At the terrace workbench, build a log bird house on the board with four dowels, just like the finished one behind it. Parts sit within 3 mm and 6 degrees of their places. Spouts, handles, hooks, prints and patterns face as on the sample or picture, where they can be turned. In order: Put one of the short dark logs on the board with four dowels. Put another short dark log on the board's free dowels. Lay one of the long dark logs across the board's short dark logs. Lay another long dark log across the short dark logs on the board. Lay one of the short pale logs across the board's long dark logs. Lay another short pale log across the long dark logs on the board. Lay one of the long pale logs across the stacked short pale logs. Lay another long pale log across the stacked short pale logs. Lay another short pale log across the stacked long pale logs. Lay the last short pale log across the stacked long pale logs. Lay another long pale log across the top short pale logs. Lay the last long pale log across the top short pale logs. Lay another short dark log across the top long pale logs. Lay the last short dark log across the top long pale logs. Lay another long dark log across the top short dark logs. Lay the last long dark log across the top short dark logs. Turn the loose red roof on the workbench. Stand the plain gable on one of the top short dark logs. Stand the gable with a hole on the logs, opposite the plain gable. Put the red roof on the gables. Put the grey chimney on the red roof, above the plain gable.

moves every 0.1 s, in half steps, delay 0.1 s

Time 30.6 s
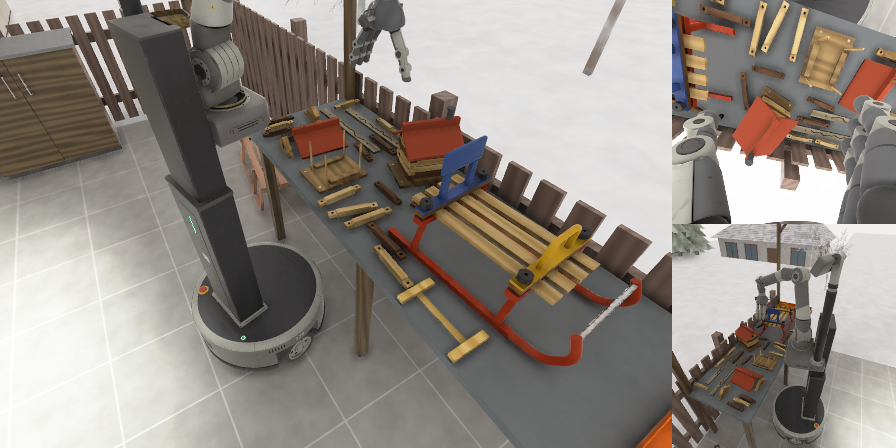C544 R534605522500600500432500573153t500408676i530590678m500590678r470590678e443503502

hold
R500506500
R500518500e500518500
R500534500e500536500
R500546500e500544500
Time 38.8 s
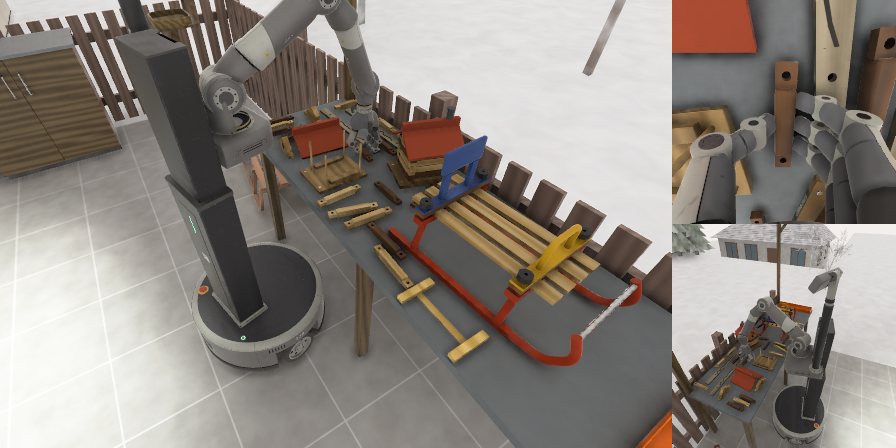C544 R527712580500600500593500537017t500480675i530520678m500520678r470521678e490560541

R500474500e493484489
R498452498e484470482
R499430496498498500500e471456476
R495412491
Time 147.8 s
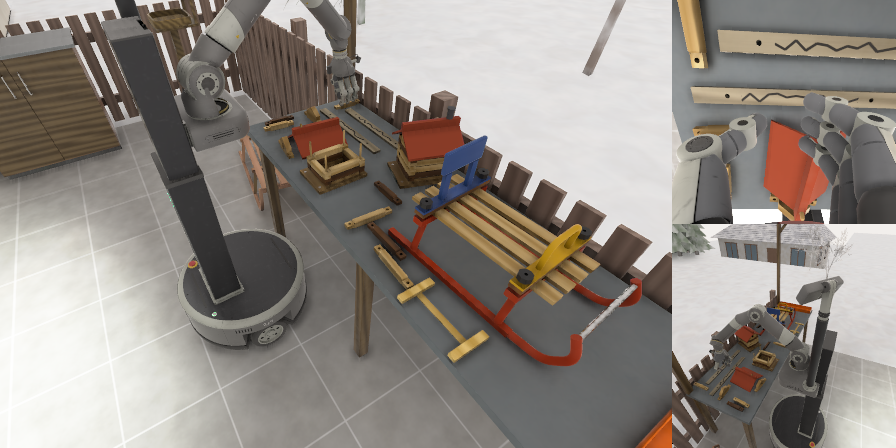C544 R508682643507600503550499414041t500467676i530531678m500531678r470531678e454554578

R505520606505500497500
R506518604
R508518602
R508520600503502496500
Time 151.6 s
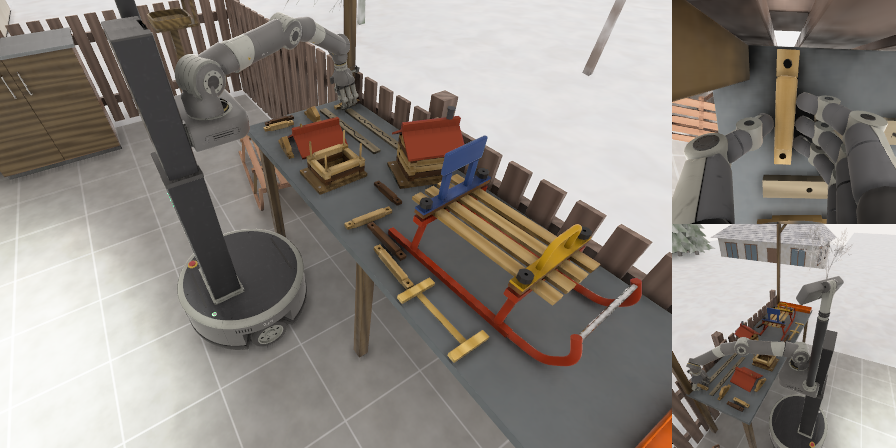C544 R511712690511599506550500414024t500477674i530522677m500524677r470523677e454605609

Rt500496502i500502501r500502501
Rm500496500
Rt500510497i500494498m500496499r500495499
Rt500521492i500487496m500491497r500489497
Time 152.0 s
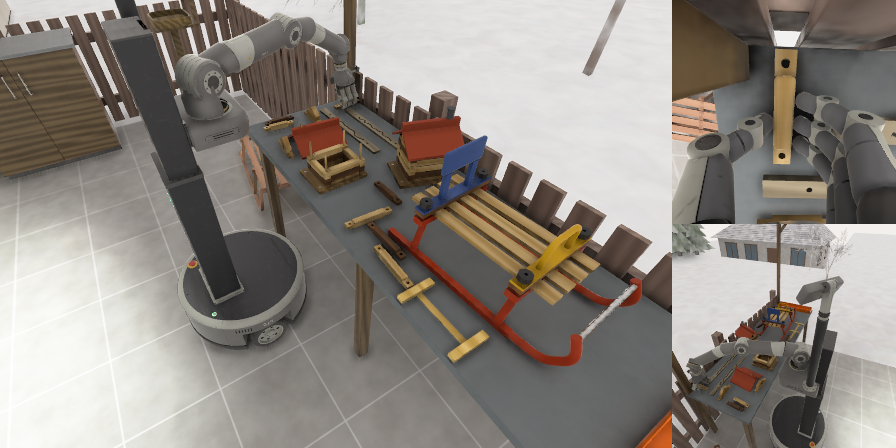C544 R511712690511599506550500414022t500475676i530522678m500520678r470524678e454605609

Rt500528487i500483494m500487495r500484495
Rm500486494
Ri500484495m500485494r500486495
Rt500525489
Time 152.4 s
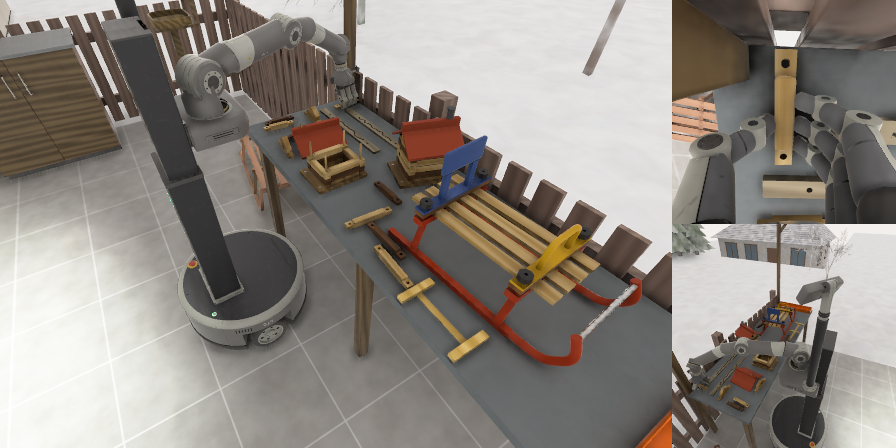C544 R511712690511599506550500414017t500479675i530519678m500520678r470520678e454605609

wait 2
R500490498
R500476498
R501454494500498500500
R500440486500494500500e510444483
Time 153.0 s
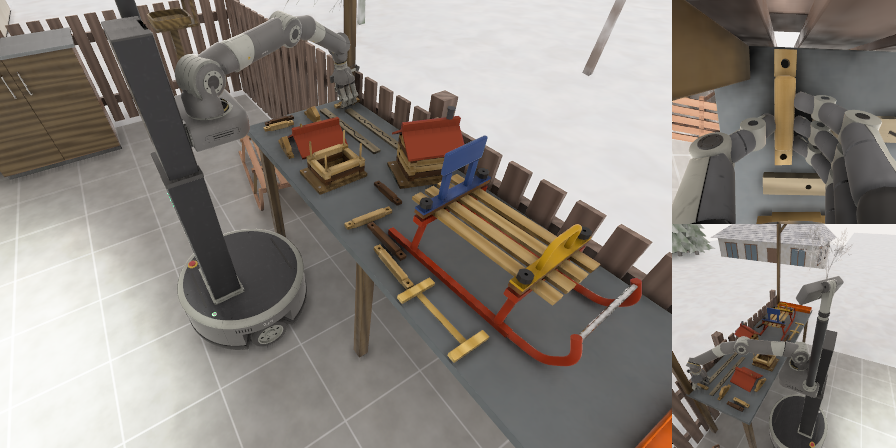C544 R511710690511599507550500414017t500479675i530519678m500520678r470520678e454603608

R501442466500488500500
R504454442498482500500
R505462422498476500500
R503466408500472502500
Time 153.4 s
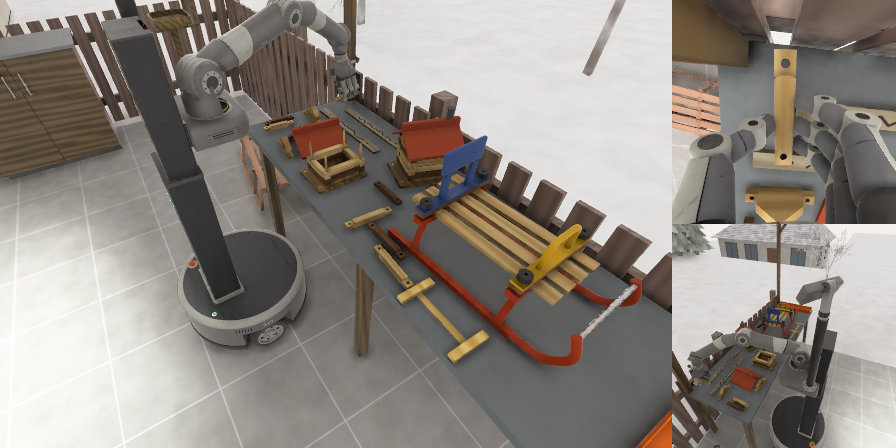C544 R511698682511599507558500418017t500479675i530519678m500520678r470520678e456586602

R504466402500468502500
R504466398498466500500
R504468400498468500500
R504468400498468502500
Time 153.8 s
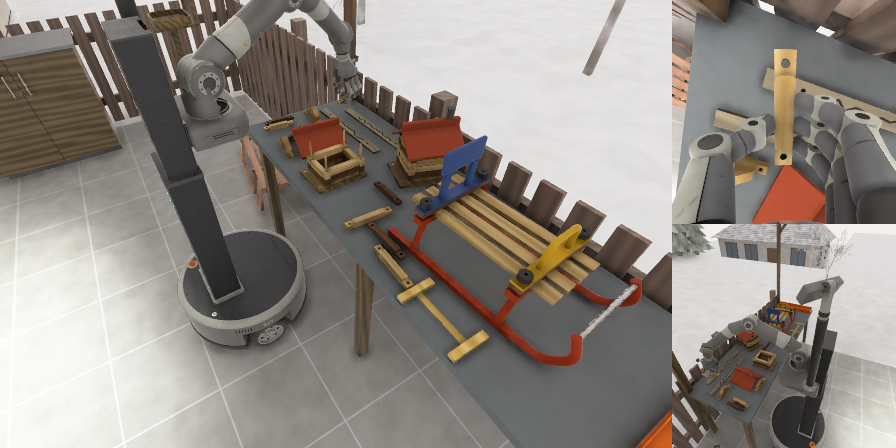C544 R512691661509599510575499434017t500479675i530519678m500520678r470520678e460567586

R504468400498468502500e514448417
R504470400498468500500
R506472398498466500500
R504476398498466502500
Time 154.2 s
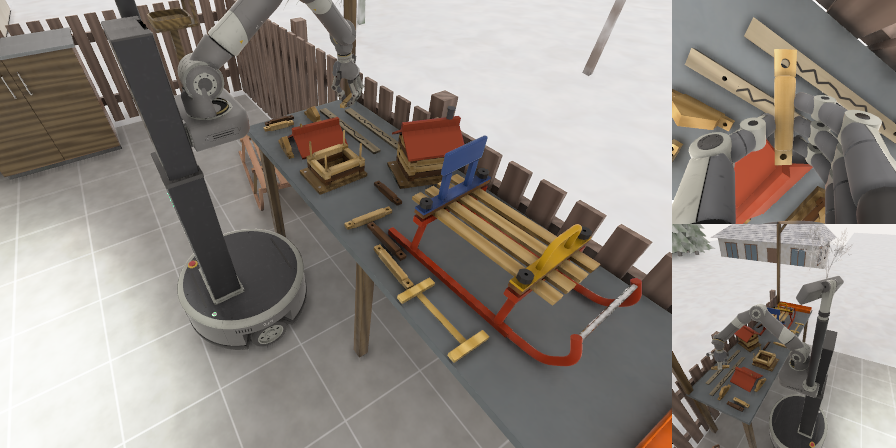C544 R513684639508599511589498455017t500479675i530519678m500520678r470520678e462554568

R505478396498468502500
R506478398500468500500
R506476398500466500500
R505478396498466502500t500524490i500484494r500485495e492478416
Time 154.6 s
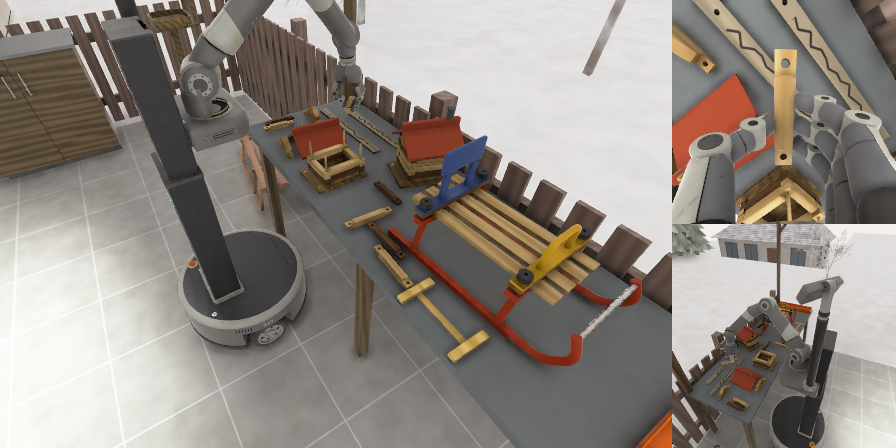C544 R514679616505599512598497479017t500479675i530519678m500520678r470520678e461546551

R505478396498466502500e489482418
R506478398500466500500e485482423
R504478398500468500500e482484427
R504480398500468500500
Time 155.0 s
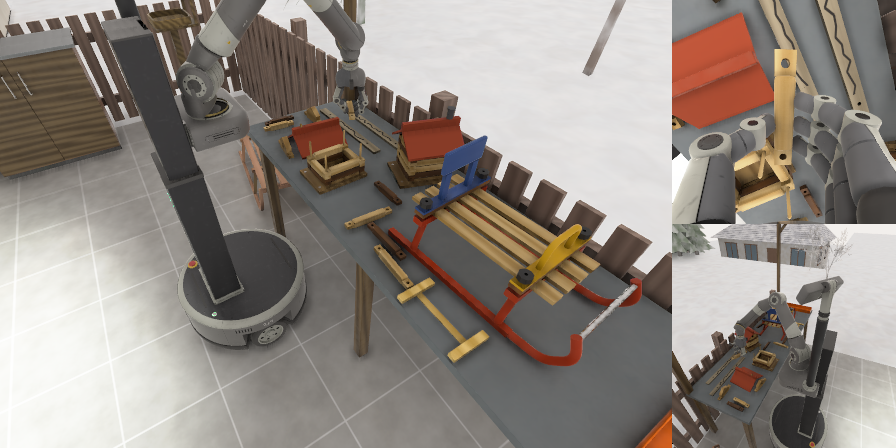C544 R515674593502599513600497506017t500479675i530519678m500519678r470520678e458541533

R504480398500466500500
R504480400498466500500
R503484408498470502500
R503492420500474502500
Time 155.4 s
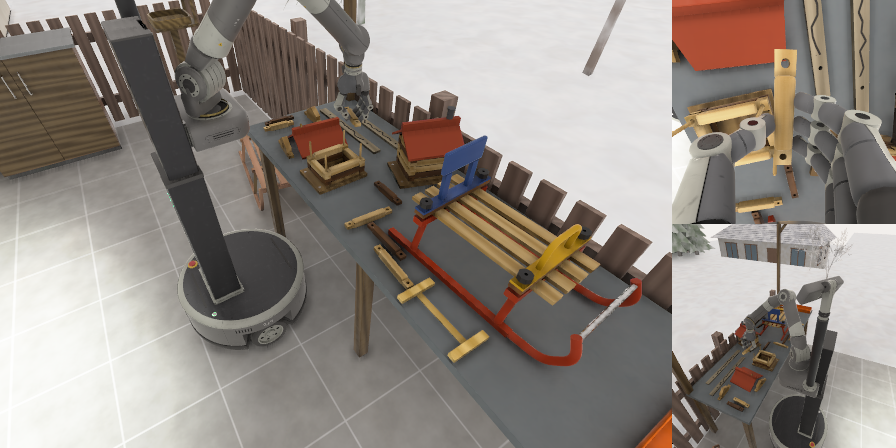C544 R515669571500599513595496531017t500479675i530519678m500519678r470520678e452538518

R505500434500478500500
R503508450500484500500
R500510468500490500500
R501508482498494500500
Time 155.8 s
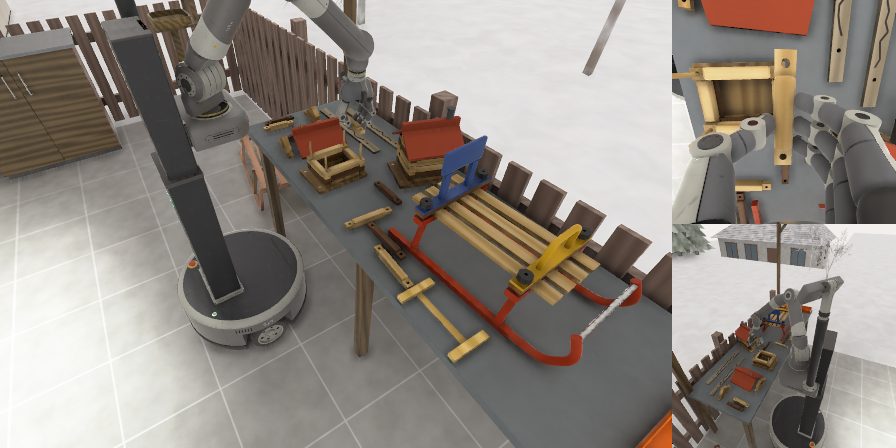C544 R516669556497599514589496546017t500479675i530519678m500519678r470520678e450538509

R501504492498496500500
hold
hold
R500508500
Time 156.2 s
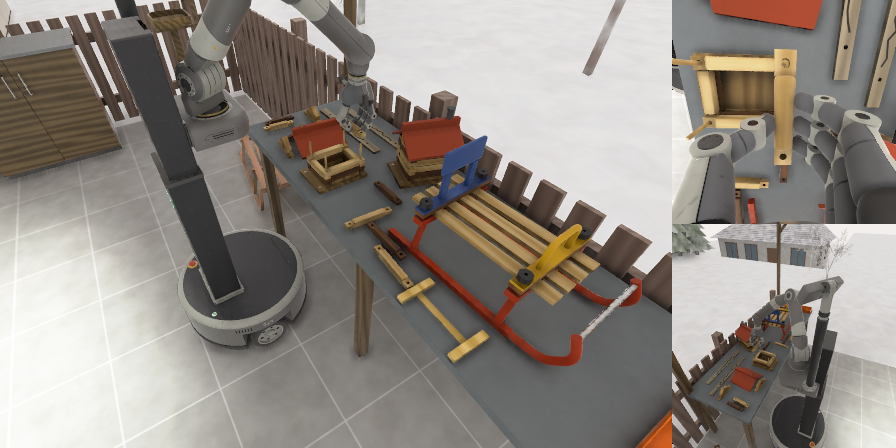C544 R516670553497599513587496549017t500479675i530519678m500519678r470520678e450539508

R500518500e511512491
R500530500
R500538500
R500538502
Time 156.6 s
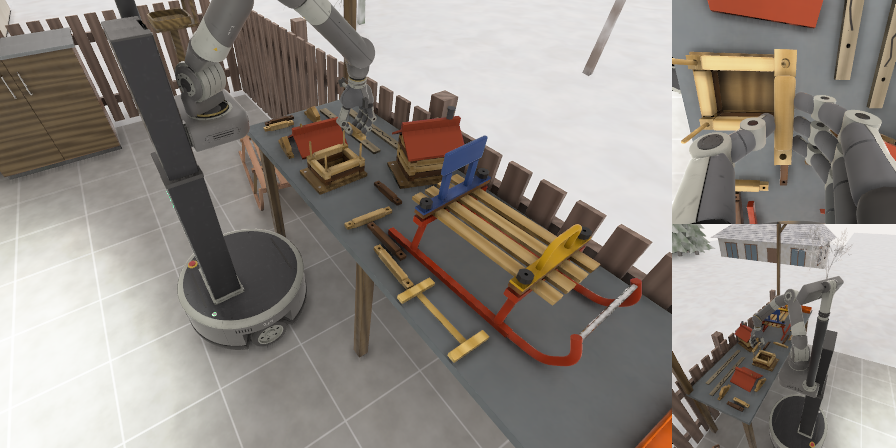C544 R516674553497599513587496549017t500479675i530519678m500519678r470520678e452541507

R500538500
R500546500
R500556500
R502556500
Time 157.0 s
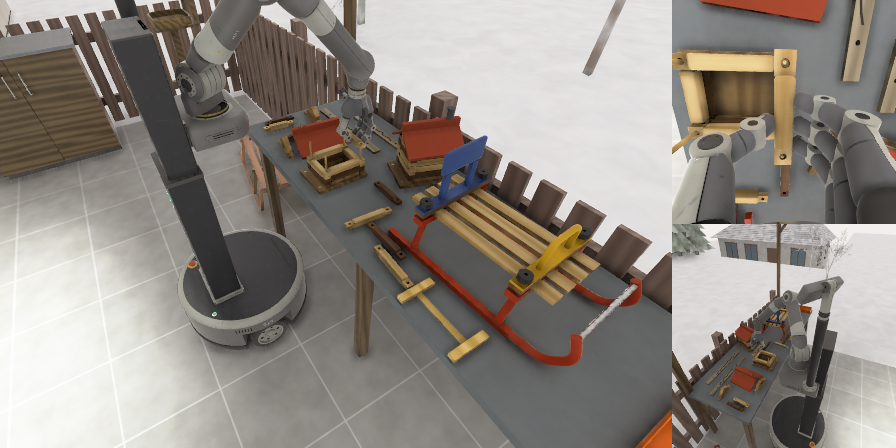C544 R516683553497599513587496549017t500479675i530519678m500519678r470520678e458546507

R502550500
R502536500
R502522502
hold
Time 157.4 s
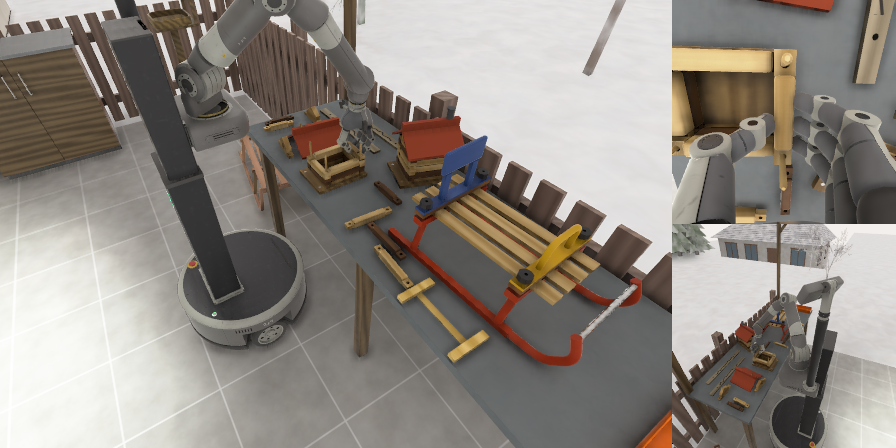C544 R516694553497599513587497549017t500479675i530518678m500519677r470520678e464552508

R502502500
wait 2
Rt500512496i500492497m500493498r500493498
Rt500501500i500499500m500499500r500499500
Rt500499500i500501500m500502500r500501500
Rt500498500i500503500m500503500r500503500
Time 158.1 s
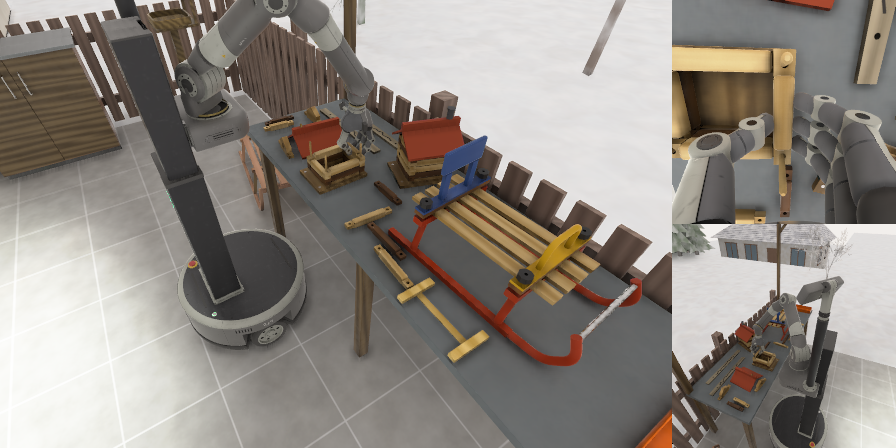C544 R516695553497599513587496549020t500477676i530519678m500519678r470520678e464552508

Rt500497500i500504500m500504500r500504500
Rt500496499i500507500m500505500r500505500
Rt500496499r500504500
Rt500497500m500503500
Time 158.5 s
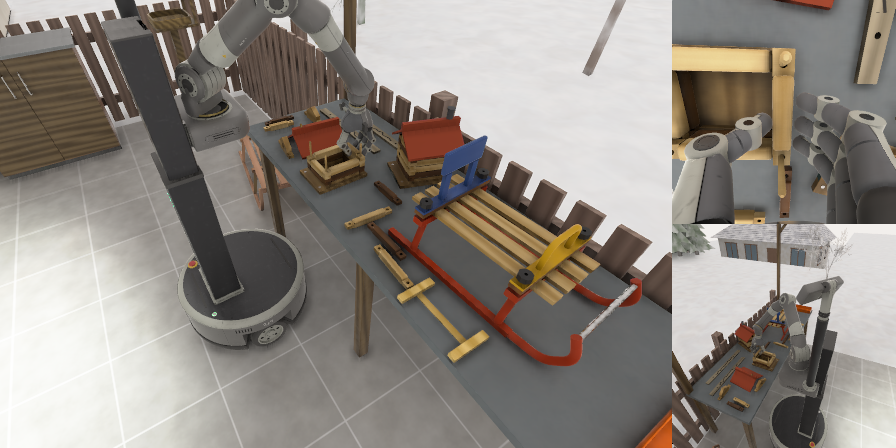C544 R516695553497599513587496549028t500473676i530524678m500524678r470524678e464552508

Rt500499500
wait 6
R498500500
hold
R500500500
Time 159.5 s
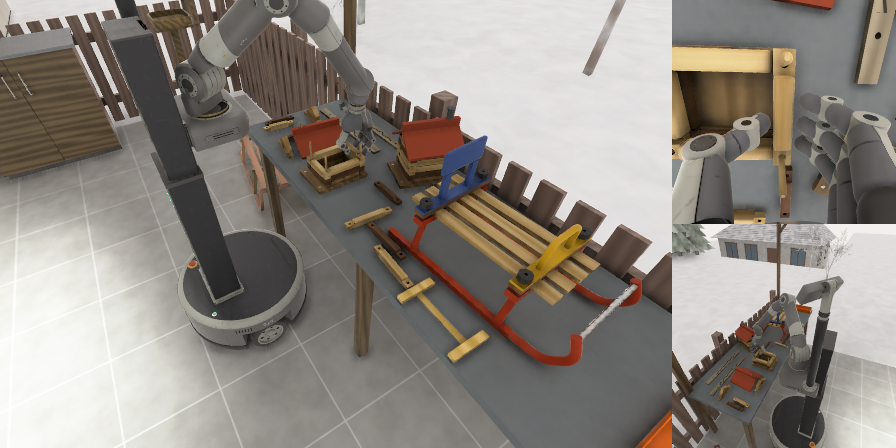C544 R516695553497599513587496549032t500471676i530526678m500526678r470526678e464552508

hold
Rt500495500i500505500m500505500r500505500
R500490500m500506500r500506500
R498476502r500505500
R495456503500502500500
R493438509500504502500
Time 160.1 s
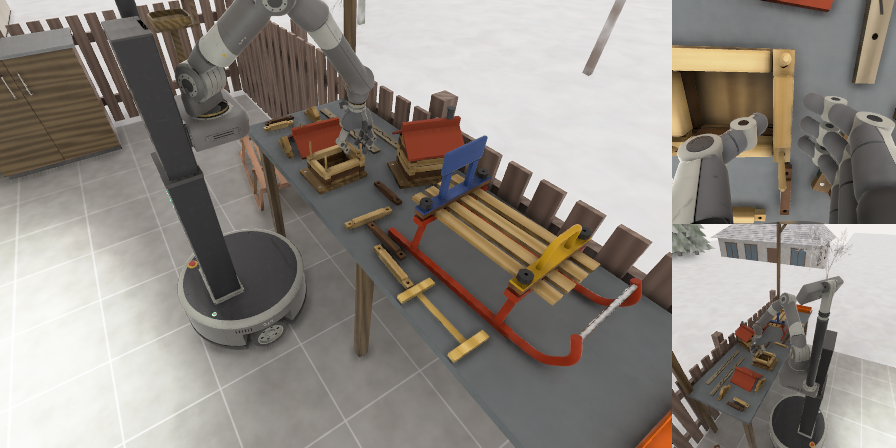C544 R516693553497599513587496549041t500467676i530531678m500531678r470531678e463551508

R481422520500510502500e454454508
R470420530498516502500e447448519
R458436541497522504500
R450460552497528506500
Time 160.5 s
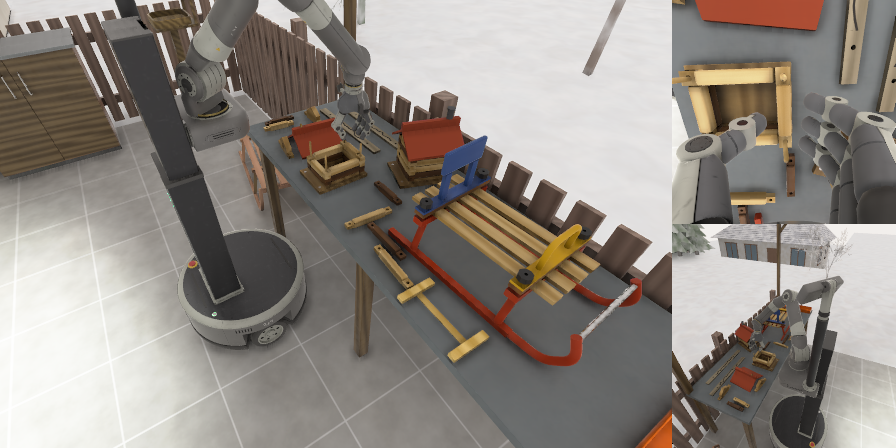C544 R512677557498599512591497542042t500466676i530531678m500532678r470532678e453540511

R443482559495532505500
R438494564495534505500
R436500566497534508500
R436502564497534508500
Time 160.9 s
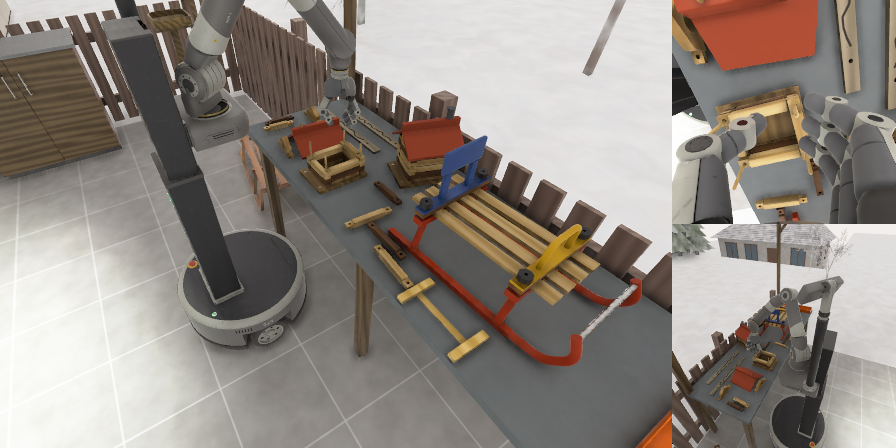C544 R500671570497599510598501520042t500466676i530531678m500532678r470532678e445533521

R436504564497536506500
R434508565499536506500e491494537
R434512565499534508500
R437514562499536508500
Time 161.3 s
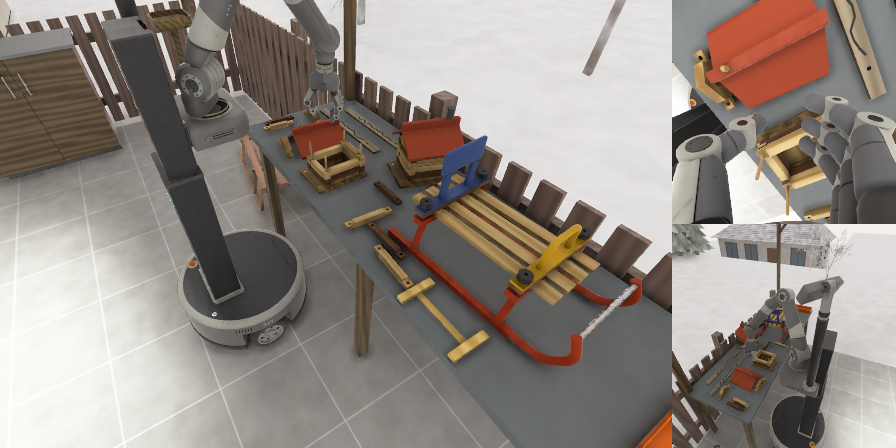C544 R486672584495599509600506492042t500466676i530531678m500532678r470532678e442530531

R436516564499536506500
R436516564501536506500
R436516564501536508500
R436514564501534508500
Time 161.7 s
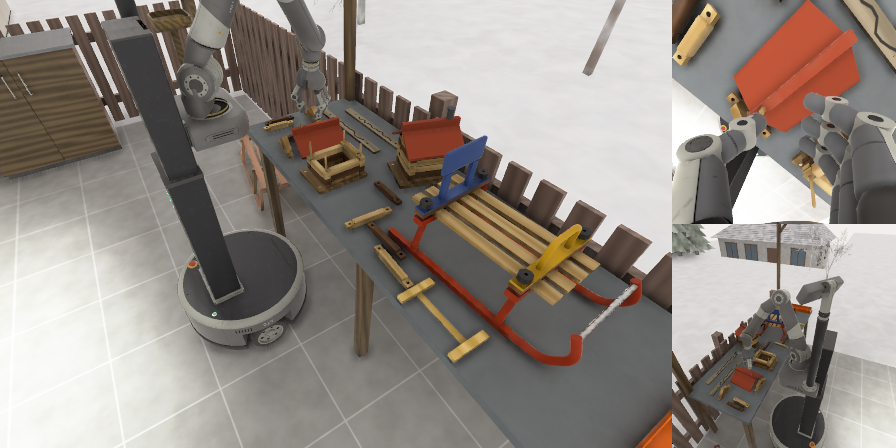C544 R471676598492599510593511465042t500466676i530531678m500532678r470532678e441530541

R436514564501534506500
R436516564501536506500
R435520563503536506500e500510542
R437526562503536506500e500512544
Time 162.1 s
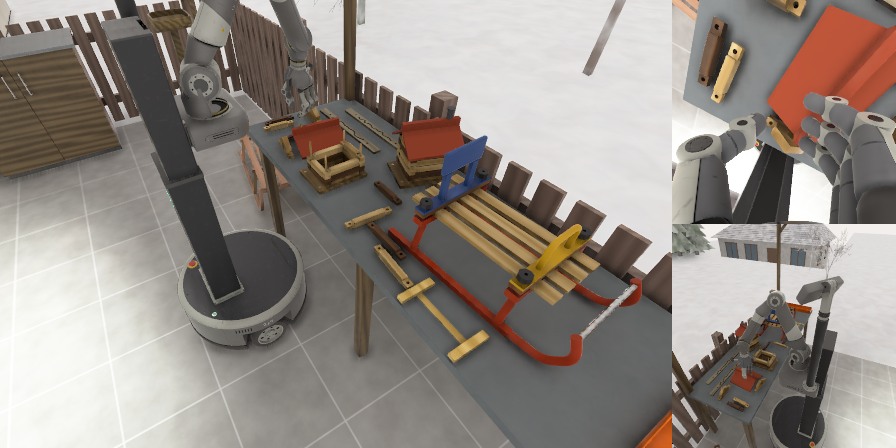C544 R457679613490599512580515442042t500466676i530531678m500532678r470532678e439531552

R437528562503536506500
R437530562505534507500
R442528556505532505500
R449524549503528505500
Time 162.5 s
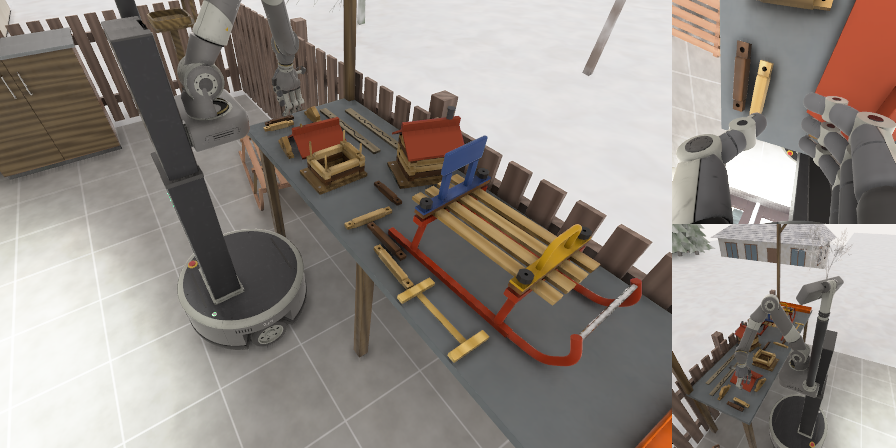C544 R443686627489598517560520423042t500466676i530531678m500532678r470532678e438534563

R458518541503522505500
R470516530504518503500
R479510519502512500500
R486506512502506500500
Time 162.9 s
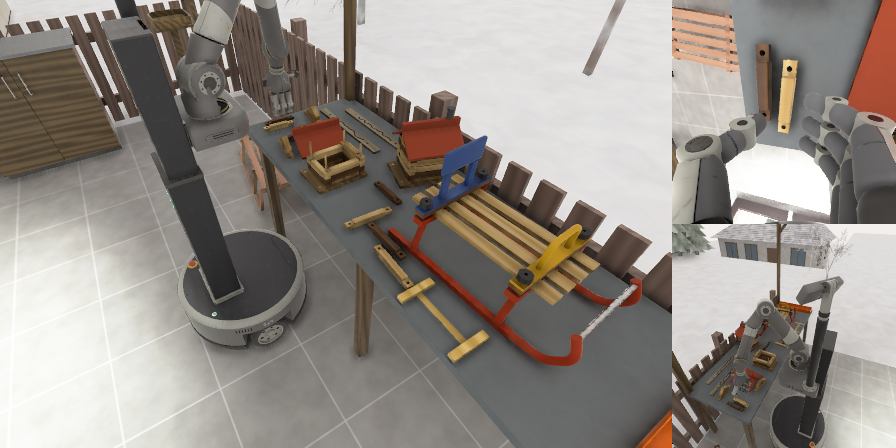C544 R434690636489597521545524414042t500466676i530531678m500532678r470532678e435537573

hold
hold
hold
hold
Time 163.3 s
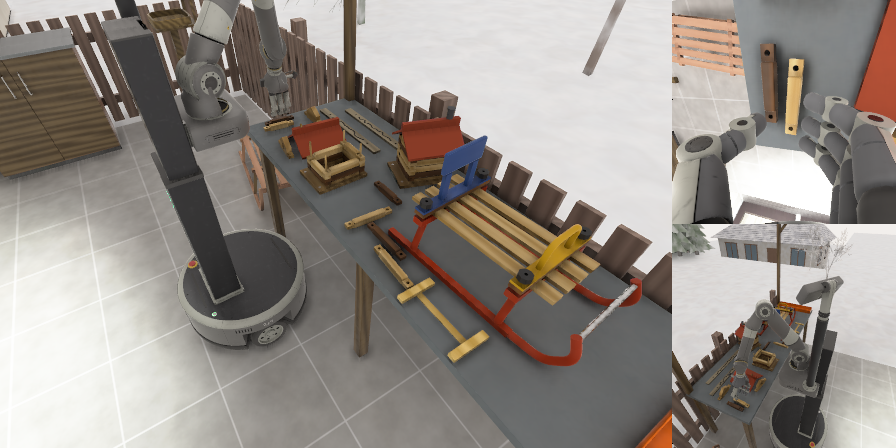C544 R432691638490597522542524413042t500466676i530531678m500532678r470532678e434537575

R500506500502500502500t500504500i500496500m500496500r500496500
R500512500504500503500i500495500r500495500
R500526500506500503500t500504500m500496500
R498540500508500503500i500498500m500499500r500499500
